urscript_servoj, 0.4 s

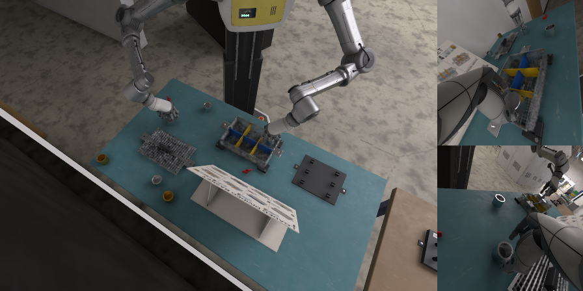R joints -26 58 -1 116 89 -66 -76, 289 -447 898, 0 0 -100, 20 98 0, 35, tips 13 15 134, 16 85 135, 7 47 80, -11 43 71. L joints 32 35 -59 110 57 -57 -19, 493 32 924, -1 0 -100, -10 99 0, 23, tips 14 -25 134, 18 -79 135, 7 -49 68, -12 -47 60. Torso joints 923. Base. Camera 1017 -243 1843, -49 3 -87, 11 99 -3
servoj([-0.4603, 1.0085, -0.0130, 2.0189, 1.5467, -1.1468, -1.3220]) # right
rq_move(169) # right
set_thumb([0.013, 0.015, 0.134]) # right
set_index([0.016, 0.085, 0.135]) # right
set_middle([0.007, 0.047, 0.080]) # right
set_ring([-0.011, 0.043, 0.071]) # right
servoj([0.5646, 0.6164, -1.0310, 1.9148, 0.9996, -1.0031, -0.3345]) # left
rq_move(199) # left
set_thumb([0.014, -0.025, 0.134]) # left
set_index([0.018, -0.079, 0.135]) # left
set_middle([0.007, -0.049, 0.068]) # left
set_ring([-0.012, -0.047, 0.060]) # left
set_torso([0.923])
set_base([0.000, 0.000, 0.0000])

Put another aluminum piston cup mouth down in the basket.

servoj([-0.4431, 0.9807, -0.0462, 1.9737, 1.5262, -1.1318, -1.3607]) # right
rq_move(184) # right
set_thumb([0.013, 0.018, 0.134]) # right
set_index([0.016, 0.078, 0.135]) # right
servoj([0.5405, 0.5850, -1.0576, 1.8253, 0.9894, -0.9445, -0.3949]) # left
rq_move(236) # left
set_thumb([0.019, -0.059, 0.122]) # left
set_index([0.020, -0.045, 0.124]) # left
set_middle([0.007, -0.048, 0.068]) # left
set_base([0.000, 0.000, -0.0003])
